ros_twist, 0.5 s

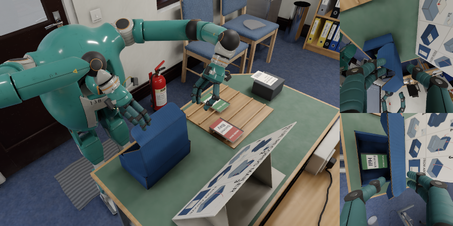R 480 -60 263, 44 22 -87, 89 1 46, 46, tips 0 -32 145, 12 30 146, -12 31 147. L 546 175 239, 2 -57 -82, 94 -26 21, 44, tips 0 31 145, 12 -30 147, -12 -30 147. Base. Camera 971 -379 847, -53 49 -69, 70 71 -4

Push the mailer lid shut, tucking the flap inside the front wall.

right_twist: {linear: {x: 0.012, y: -0.149, z: 0.004}, angular: {x: 0.54, y: 0.36, z: 0.32}}
right_gripper: {position: 0.045}
right_thumb: {thumb_x: 0.000, thumb_y: 0.000, thumb_z: 0.000}
right_index: {index_x: 0.000, index_y: 0.000, index_z: 0.000}
right_middle: {middle_x: 0.000, middle_y: 0.000, middle_z: 0.000}
left_twist: {linear: {x: 0.000, y: 0.000, z: 0.000}, angular: {x: 0.00, y: 0.00, z: 0.00}}
left_gripper: {position: 0.044}
left_thumb: {thumb_x: 0.000, thumb_y: 0.000, thumb_z: 0.000}
left_index: {index_x: 0.000, index_y: 0.000, index_z: 0.000}
left_middle: {middle_x: 0.000, middle_y: 0.000, middle_z: 0.000}
cmd_vel: {linear: {x: 0.000, y: 0.000}, angular: {z: 0.000}}
